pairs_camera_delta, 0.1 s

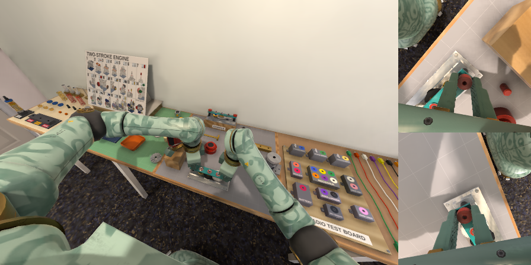R 115 176 536, -1 71 70, -56 58 -60, 22. L -27 136 570, 0 71 71, -18 -70 69, 21. Base. Head 20 45. Camera 561, 0 -71 -71

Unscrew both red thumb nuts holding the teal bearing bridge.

R: position x=-1 y=-1 z=-1 rotation rx=+0.4 ry=-21.3 rz=-20.8 grip=-21 | L: position x=+0 y=+0 z=+0 rotation rx=+0.0 ry=-21.3 rz=-21.2 grip=-21 | base forward=+0 left=+0 turn_left=+0.0
